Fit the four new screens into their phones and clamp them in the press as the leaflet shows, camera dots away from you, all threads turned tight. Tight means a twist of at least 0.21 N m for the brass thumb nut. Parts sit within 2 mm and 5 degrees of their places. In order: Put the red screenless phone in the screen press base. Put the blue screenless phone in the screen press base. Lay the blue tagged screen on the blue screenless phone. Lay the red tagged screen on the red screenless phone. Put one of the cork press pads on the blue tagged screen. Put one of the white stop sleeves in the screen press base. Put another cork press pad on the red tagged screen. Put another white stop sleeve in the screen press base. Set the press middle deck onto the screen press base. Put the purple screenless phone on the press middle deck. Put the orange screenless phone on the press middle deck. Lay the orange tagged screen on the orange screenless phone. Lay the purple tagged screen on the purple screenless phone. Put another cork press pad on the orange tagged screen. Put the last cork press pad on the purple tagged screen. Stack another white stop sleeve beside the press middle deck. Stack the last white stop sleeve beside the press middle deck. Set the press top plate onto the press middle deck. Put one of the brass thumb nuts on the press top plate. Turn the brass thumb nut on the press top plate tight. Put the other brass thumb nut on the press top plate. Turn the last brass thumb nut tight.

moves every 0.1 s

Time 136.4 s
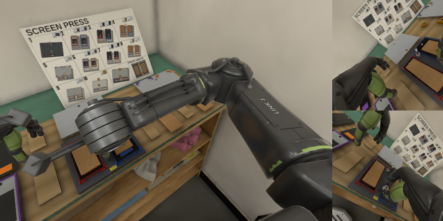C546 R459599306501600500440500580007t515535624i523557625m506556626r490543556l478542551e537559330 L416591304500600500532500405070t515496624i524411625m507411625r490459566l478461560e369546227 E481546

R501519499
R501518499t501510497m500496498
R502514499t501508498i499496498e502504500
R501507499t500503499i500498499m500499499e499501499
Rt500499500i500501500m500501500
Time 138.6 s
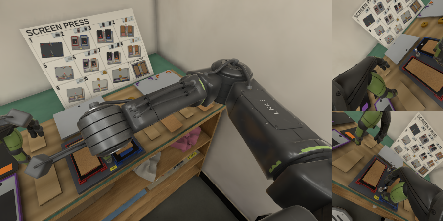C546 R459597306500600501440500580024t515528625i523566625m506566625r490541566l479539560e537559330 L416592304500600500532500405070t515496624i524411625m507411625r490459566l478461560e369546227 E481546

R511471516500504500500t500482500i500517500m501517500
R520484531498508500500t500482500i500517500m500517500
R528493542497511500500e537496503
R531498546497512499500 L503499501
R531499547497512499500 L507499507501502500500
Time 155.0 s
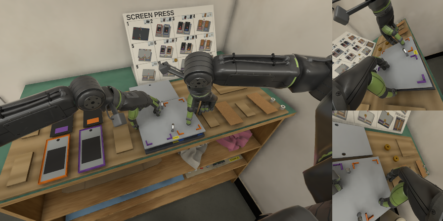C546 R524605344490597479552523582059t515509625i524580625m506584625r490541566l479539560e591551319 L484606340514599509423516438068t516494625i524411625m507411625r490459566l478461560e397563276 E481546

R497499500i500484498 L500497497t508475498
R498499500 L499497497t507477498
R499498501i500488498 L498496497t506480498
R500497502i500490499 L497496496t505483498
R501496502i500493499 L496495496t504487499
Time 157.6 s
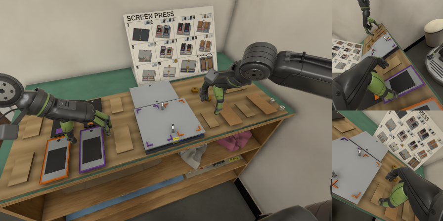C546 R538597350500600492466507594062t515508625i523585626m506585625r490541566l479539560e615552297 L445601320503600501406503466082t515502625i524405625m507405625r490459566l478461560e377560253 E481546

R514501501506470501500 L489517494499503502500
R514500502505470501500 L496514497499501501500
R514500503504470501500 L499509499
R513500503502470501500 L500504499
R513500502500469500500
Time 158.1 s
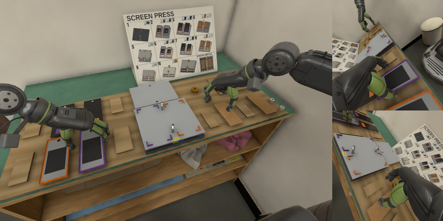C546 R546598352499600500418500557062t515508625i523585626m506585625r490541566l479539560e621554288 L442607318502600500405502468082t515502625i524405625m507405625r490459566l478461560e376563251 E481546

R513500502500469500500
R513500503500469500500
R513500503500469500500e493498513
R512501502500469500500e491497515
R511501502501469500500e489498517 L499499499e500498501
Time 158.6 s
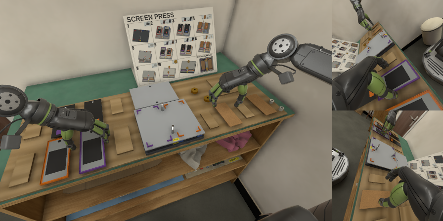C546 R553600354499600499400499503062t515508625i523585626m506585625r490541566l479539560e618554293 L442608318502600500405502468082t515502625i524405625m507405625r490459566l478461560e376564251 E481546

R510502502500469500500e487500520 Le499501499
R509503502500472500500e486501520
R508509501500480500500e490502513
R508515501500490500500e495503507
R505517500500496500500
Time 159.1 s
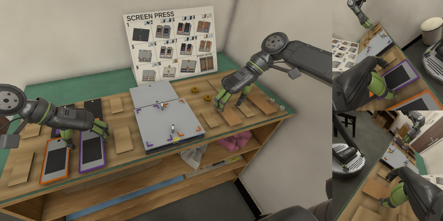C546 R558603355498600499405498467062t515508625i523585626m506585625r490541566l479539560e612554301 L442607318502600500405502468082t515502625i524405625m507405625r490459566l478461560e376563251 E481546

R501515499
R500509499
hold
hold
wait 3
L500500500
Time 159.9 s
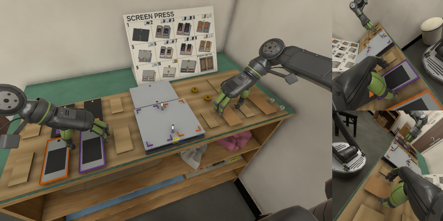C546 R558608356498600499406498466062t515508625i523585626m506585625r490541566l479539560e612555301 L442607318502600500405502468082t515502625i524405625m507405625r490459566l478461560e376563251 E481546

hold
hold
hold
Re500506500 L499505499e500508500
L499511498t500495500i500505500m500505500e501510501
L499513498t500490500e500507499
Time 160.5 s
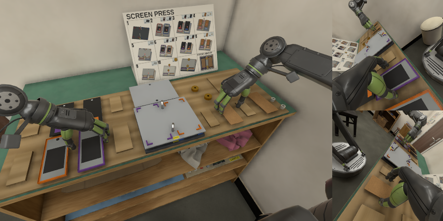C546 R558606355498600499406498466062t515508625i523585626m506585625r490541566l479539560e612555301 L442608318502600500405501468079t515501625i524407625m507406625r490459566l478461560e376563251 E481546

L499508499i500505500m500505500
L499506499t500502500i500505500m500505500
Lt500498500i499503500m500503500
R499499499 Lt501488500i499506500m500505499r500500498l501500498
Lt501478499i499508500m499507499r500500497
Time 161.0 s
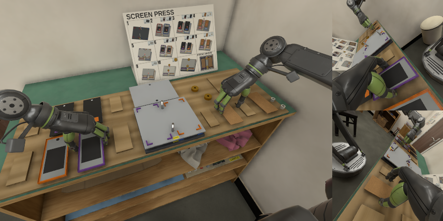C546 R558606356498600499406498466062t515508625i523585626m506585625r490541566l479539560e612555301 L442611318502600500405502468071t515497625i524411625m507411625r490459566l478461559e376564251 E481546

Lt501478499i499509500m499508499r500500497l501500497
L500499499t501477498i499511500m500510499r500500497
L500498499m500511499r500500497l501500498
L500490499i500511500r500500497l501499498
L500481499l500500498
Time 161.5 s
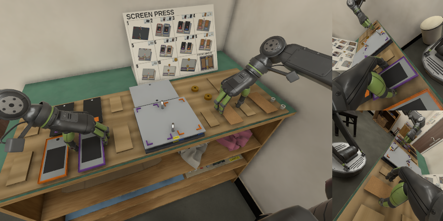C546 R558606356498600499406498466062t515508625i523585626m506585625r490541566l479539560e612555301 L442610318502600500405502468068t515495624i524411625m506411625r490459560l479460555e376564251 E481546

L503472500t501478499r500499497l500500498
L508469502
L521475508r500499498l500499498
L534487513
L542495516e522494534
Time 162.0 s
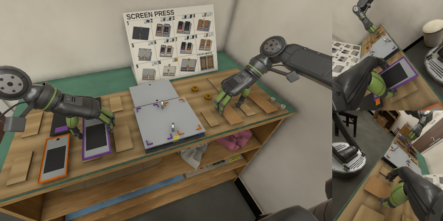C546 R558606356498600499406498466062t515508625i523585626m506585625r490541566l479539560e612555301 L451598322502600500405501468069t515495625i524411625m506411625r490458557l478460552e380560259 E481546

L544498518r500499499l500499499e524494533
L545498518e528495534
Re500499500 L545498517501500500500
L544499517
L543497517
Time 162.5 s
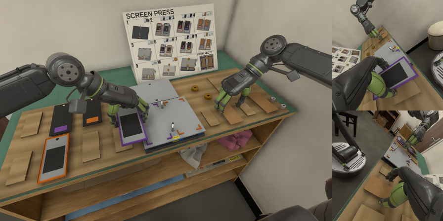C546 R558605356498600499406498466062t515508625i523585626m506585625r490541566l479539560e612555301 L475598332501600500405501468069t515495625i524411625m506411625r490458556l478459551e395556276 E481546

L539501515
L532501512
L520504507
L508507502
L501506500
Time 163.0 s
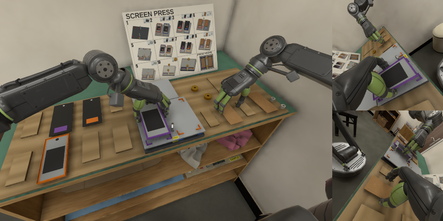C546 R558606355498600499406498466062t515508625i523585626m506585625r490541566l479539560e612555301 L489600338501600500405501468069t515495625i524411625m506411625r490458556l478459551e407557284 E481546

L500503499
hold
hold
hold
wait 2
L499502499
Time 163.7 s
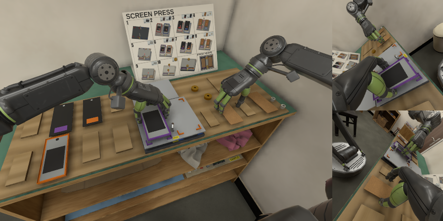C546 R558606355498600499406498466062t515508625i523585626m506585625r490541566l479539560e612555301 L489601338501600500405501468069t515495625i524411625m506411625r490458556l478459551e407558284 E481546

L498505499
L498506499
L499505499t500483499i499508500m500508499
Lt500494500i500503500m500503500
L500500499t500501500i500499500m500499500
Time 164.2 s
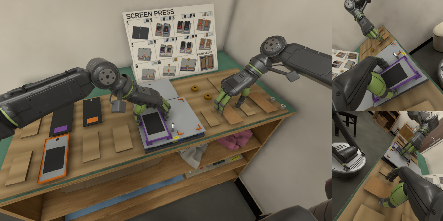C546 R558606355498600499406498466062t515508625i523585626m506585625r490541566l479539560e612555301 L489604338501600500405501468069t515496624i524411625m506411625r490458556l478459551e407560284 E481546

Lt500503500i500497500m500497500
Lt500504500i500495500m500495500
Lt500505500i500495500m500495500r500501502l500501501
Lt500503500i500497500m500497500r500502506l501502505
Lr500500505l500501504
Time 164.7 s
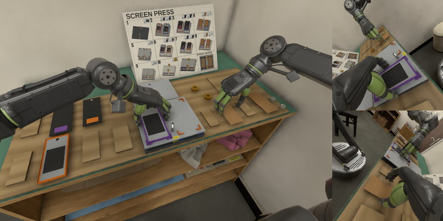C546 R558606355498600499406498466062t515508625i523585626m506585625r490541566l479539560e612555301 L489604338501600500405501468081t515501624i524405625m507405625r490458558l478459552e407560284 E481546

Lr500501503
Lr500500502l500500502
Lr500500502
Lr500500502
Lr500500502l500500502
Lr500500502
Lr500500502
Ll501500501
Ll501501501
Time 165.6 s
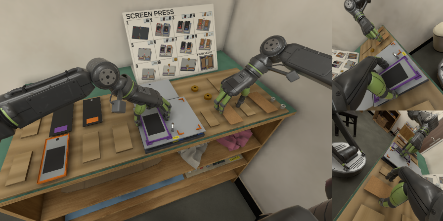C546 R558606355498600499406498466062t515508625i523585626m506585625r490541566l479539560e612555301 L489604338501600500405501468082t515502624i524405625m507405625r490459566l479460559e407560284 E481546

L499497499
L498490499
L495483497t500498500i500502500m500501500
L483483491t500499500i500501500
L469487486t500499500
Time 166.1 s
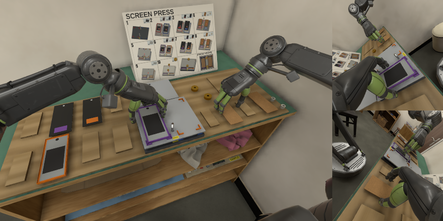C546 R558606355498600499406498466062t515508625i523585626m506585625r490541566l479539560e612555301 L484599336501600500405501468079t515500624i524406625m507406625r490459566l479461560e404558282 E481546

L459493483e469498478
L454498481e467500473
Re500501500 L453499480e468501471
L453499480e469501468
L453500479
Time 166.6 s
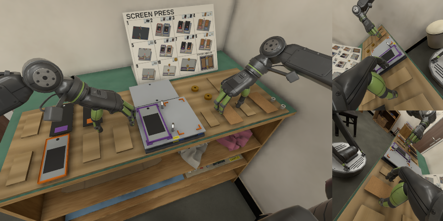C546 R558606355498600499406498466062t515508625i523585626m506585625r490541566l479539560e612555301 L460598326501600501405502468079t515500624i524406625m507406625r490459566l479461560e386558267 E481546

L453497480
L453500480
L453499480
L453499480499500501500
L453499481e485499467
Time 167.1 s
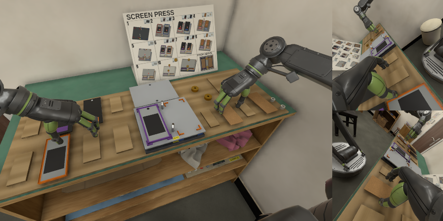C546 R558606356498600499406498466062t515508625i523585626m506585625r490541566l479539560e612555301 L435598316501600500405501468079t515500624i524406625m507406625r490459566l479461560e375560248 E481546

L456500482e488498470
L460501483e490499471
L471507487e494502480
L480514491e497503488
L490516495
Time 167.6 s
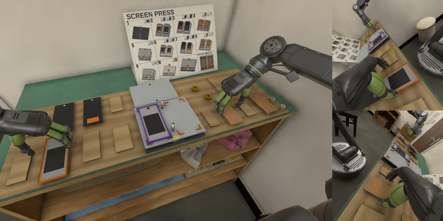C546 R558606356498600499406498466062t515508625i523585626m506585625r490541566l479539560e612555301 L418602309501600500405501468079t515500624i524406625m507406625r490459566l479461560e370560235 E481546

L496513498
L499508499
L500503499
hold
L500500499
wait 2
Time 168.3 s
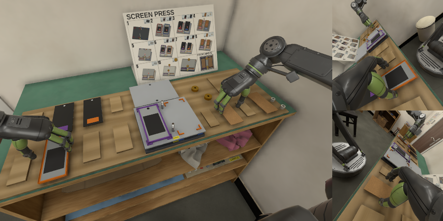C546 R558606356498600499406498466062t515508625i523585626m506585625r490541566l479539560e612555301 L418606309501600500405501468079t515500624i524406625m507406625r490459566l479461560e370561234 E481546

hold
L501506499
L501512499500500499500t500495500i500506500m500505500
L501513499
L500510499t500495500i500506500m500505500
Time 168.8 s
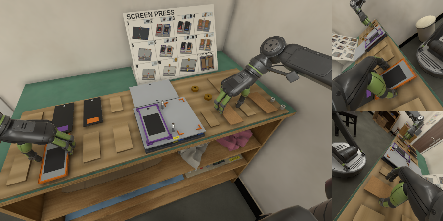C546 R558606356498600499406498466062t515508625i523585626m506585625r490541566l479539560e612555301 L418610309502600500405501468070t515496624i524411625m507410625r490459566l479461560e370563234 E481546

L500505499t500495500i500505500m500505500
Lt500501500i500501500m500505500
L500500499t500495500i500503500m500502500
Lt501486500i499507500m500504500r500500497l500499498
Lt501478499i499510500m500508499l501500497
Lt501478499i499510500r500500497l501500497
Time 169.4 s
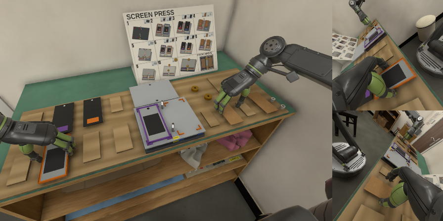C546 R558606356498600499406498466062t515508625i523585626m506585625r490541566l479539560e612555301 L418611309502600500405501468067t515495624i524413625m507413625r490459565l479461558e370564234 E481546

L500498499t501477499i499512500m499510499r500500497l501500497
L500489499
L500477499t501478498r500500497l500500498
L500466499m500511499l500500498
L502460500r499500497l500500498
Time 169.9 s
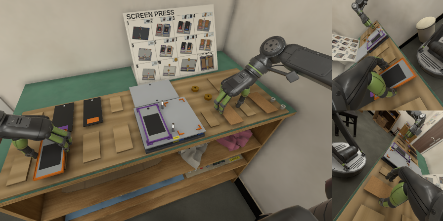C546 R558606356498600499406498466062t515508625i523585626m506585625r490541566l479539560e612555301 L418603309502600500405501468065t515494625i524413625m506413625r491460560l479461554e370561234 E481546

L511463503e502485512
L522472508r500499498l500499498
L537484514
L547493518
L552498519m500510498r499499499l500499499
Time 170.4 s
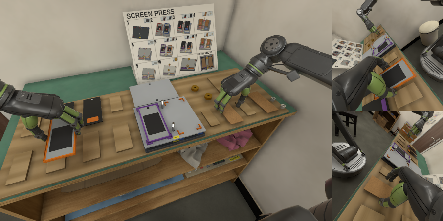C546 R558605356498600499406498466062t515508625i523585626m506585625r490541566l479539560e612555301 L433590315501600500405501468065t515494625i523413625m506413625r490459557l479460551e373556246 E481546

L553498519e518496537
L553498519e522493539
L552498519r500499499l500499500
L552499519
L551498519
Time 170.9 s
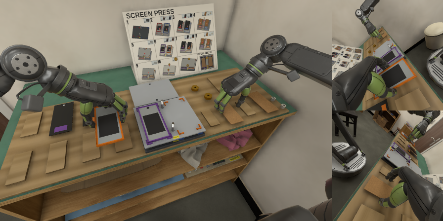C546 R558605356498600499406498466062t515508625i523585626m506585625r490541566l479539560e612555301 L461590326501600499405501468065t515494625i523413625m506413625r490458556l478458551e386554267 E481546

L552498519
L551498519e537494532
L551499519e539492529
L552499519
L552499519
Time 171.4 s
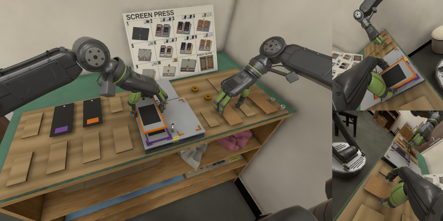C546 R558606355498600499406498466062t515508625i523585626m506585625r490541566l479539560e612555301 L490591337501600499405501468065t515494625i523413625m506413625r490457556l478458551e407552284 E481546

L551498519
L545499517
L537502514e540497512
L526511509e527503506
L514519505
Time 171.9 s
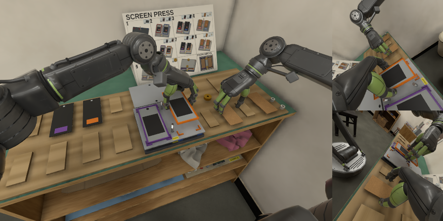C546 R558606355498600499406498466062t515508625i523585626m506585625r490541566l479539560e612555301 L512593345501600499405501468065t515494625i523413625m506413625r490457556l478458551e429552293 E481546

L505521502501500500500
L501515501
L499509499
L499503499
L499500499
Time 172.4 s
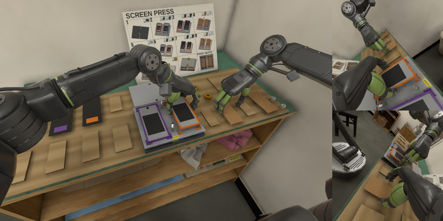C546 R558605355498600499406498466062t515508625i523585626m506585625r490541566l479539560e612555301 L514600346501600500405501468065t515494625i523413625m506413625r490457556l478458551e431556293 E481546

hold
L499499498
hold
hold
hold
L499502498
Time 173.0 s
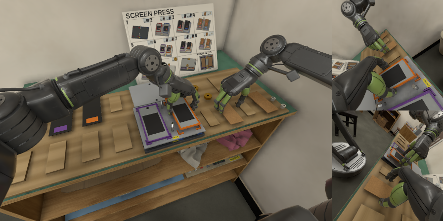C546 R558605355498600499406498466062t515508625i523585626m506585625r490541566l479539560e612555301 L514601346501600500405501468065t515494625i523413625m506413625r490457556l478458551e431556293 E481546

L499506498
L499507498
L499505498t500483499i500509500m500508499
L499502498t500494500i500503500m500503500
Lt500501500i500499500m500499500
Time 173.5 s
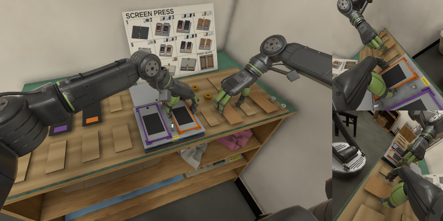C546 R558605355498600499406498466062t515508625i523585626m506585625r490541566l479539560e612555301 L514604346501600500405501468067t515495624i524413625m506413625r490457556l478458551e431558293 E481546

L500499499t500503500i500497500m500497500
Lt500504500i500495500m500495500
Lt500505500i500494500m500494500r500500503l500502504
Lt500503500i500497500m500496500r500501504l500501503
Lt500501500m500499500r500502507l501502505
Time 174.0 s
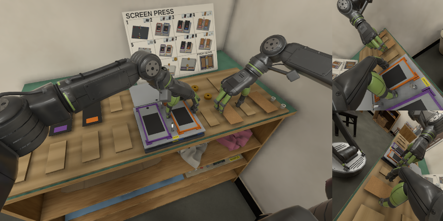C546 R558605355498600499406498466062t515508625i523585626m506585625r490541566l479539560e612555301 L514604346501600500405501468079t515501624i524407625m507406625r490458559l478459554e431558293 E481546

Lt500499500l500500503
L499499498r500499503l500500503
Lr500500502l500500502
Lr500500502
Ll501500501
Lr500501501l501500501
hold
Ll500501501
hold
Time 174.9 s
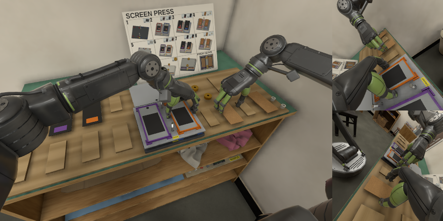C546 R558605355498600499406498466062t515508625i523585626m506585625r490541566l479539560e612555301 L514604346501600500405501468078t515500624i524407625m507407625r490460566l478461559e431558293 E481546

L499497499
L499489499
L499479499
L495470499
L488467500t500499500e495481499
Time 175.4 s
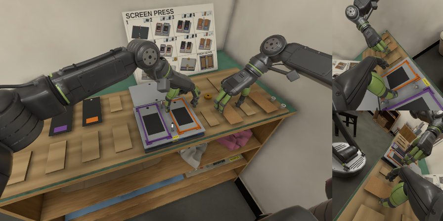C546 R558605355498600499406498466062t515508625i523585626m506585625r490541566l479539560e612555301 L513596346501600500405501468078t515500624i524407625m507407625r490460566l478461559e430554293 E481546

L472477502t500494500i500503500m500503500
L457489504t500499500i499500500m500501500
L448497506t500494500i500503500m500504500
L446498506t500502500i500499500m499500500
Re500500501 L446499506t500502500i501500500m500499500e472502488
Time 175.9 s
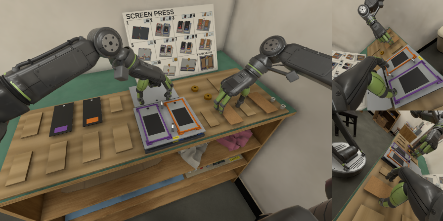C546 R558606355498600499406498466062t515508625i523585626m506585625r490541566l479539560e612555301 L488591349501600500405501468072t515496625i524409625m506409625r490460566l478461559e416553289 E481546

L447500506i500499500
L446499506
L445499506
L445499506
L446499506e485499490
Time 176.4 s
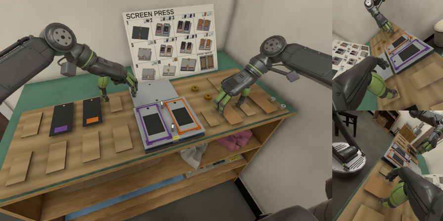C546 R558606355498600499406498466062t515508625i523585626m506585625r490541566l479539560e612555301 L459591353502600500405502468075t515498624i524408625m506408625r490460566l478461559e404555282 E481546

L447499506
L447499506
L451501505
L457502504
L468510503
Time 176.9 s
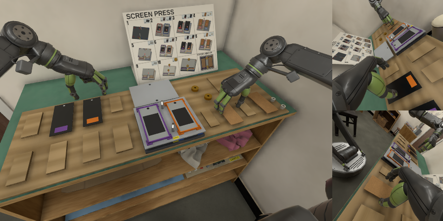C546 R558606355498600499406498466062t515508625i523585626m506585625r490541566l479539560e612555301 L434592357502600500405502468075t515498624i524408625m506408625r490460566l478461559e400555279 E481546

L480518502
L491524500
L498526499
L500522499e500508498
L500516499
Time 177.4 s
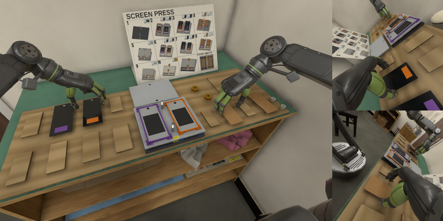C546 R558606355498600499406498466062t515508625i523585626m506585625r490541566l479539560e612555301 L431605357501600500405501468075t515498624i524408625m506408625r490460566l478461559e400561279 E481546

L499508499
L499504498
hold
L500499499
L500499499
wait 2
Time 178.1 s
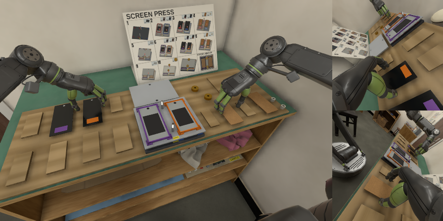C546 R558606355498600499406498466062t515508625i523585626m506585625r490541566l479539560e612555301 L430606358501600500405501468075t515498624i524408625m506408625r490460566l478461559e399562279 E481546

L500504498
L500509498
L500510498
L500509499t500495500i500506500m500506500
L500507499t500498500i500501500m500501500
